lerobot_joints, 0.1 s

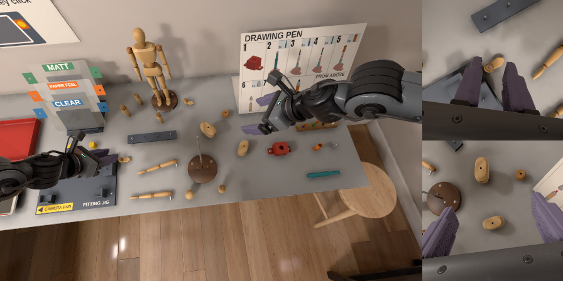R joints 108 60 -118 123 -39 -3 -84, 481 -160 1006, 34 48 -81, 82 -57 0, 94. L joints 90 77 -121 117 -29 -10 -100, 452 314 871, 41 -34 -85, -64 -77 0, 29. Torso joints 422. Base. Camera 216 -6 1529, 36 -4 -93, -11 -99 0
{"right_j1.pos": 108.3, "right_j2.pos": 59.8, "right_j3.pos": -117.9, "right_j4.pos": 123.5, "right_j5.pos": -39.4, "right_j6.pos": -3.0, "right_j7.pos": -84.0, "right_grip.pos": 100, "left_j1.pos": 90.0, "left_j2.pos": 77.2, "left_j3.pos": -120.9, "left_j4.pos": 117.1, "left_j5.pos": -29.3, "left_j6.pos": -9.7, "left_j7.pos": -99.8, "left_grip.pos": 31, "t1.pos": 421.5, "forward.pos": 0.0, "left.pos": 0.0, "turn_left.pos": 0.0}

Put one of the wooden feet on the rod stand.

{"right_j1.pos": 108.3, "right_j2.pos": 59.8, "right_j3.pos": -117.9, "right_j4.pos": 123.5, "right_j5.pos": -39.4, "right_j6.pos": -2.9, "right_j7.pos": -84.0, "right_grip.pos": 100, "left_j1.pos": 86.4, "left_j2.pos": 74.0, "left_j3.pos": -121.7, "left_j4.pos": 113.8, "left_j5.pos": -24.9, "left_j6.pos": -10.1, "left_j7.pos": -100.9, "left_grip.pos": 31, "t1.pos": 421.5, "forward.pos": 0.2, "left.pos": 0.0, "turn_left.pos": 0.0}
